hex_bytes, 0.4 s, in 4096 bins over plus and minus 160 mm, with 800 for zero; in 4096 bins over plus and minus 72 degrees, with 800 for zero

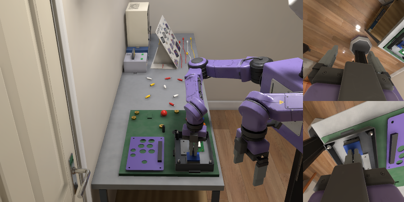R 155 901 1162, -1 100 0, -99 -1 17, 8. L 266 675 780, 0 100 0, -32 0 95, 94. Base. Camera 982, -1 49 87, 100 2 0

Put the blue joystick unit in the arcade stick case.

80080186B800800800FED800800800800800800000800800800
